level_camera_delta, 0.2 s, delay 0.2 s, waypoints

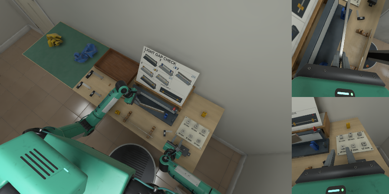R 152 1035 124, 48 53 70, 82 0 -57, 36. L -120 1017 387, 41 89 -18, -38 -1 -92, 8. Base. Camera 2022, -6 92 39, 100 6 0

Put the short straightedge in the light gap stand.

R499500500500499500500 L570520505500520499492 B500500500
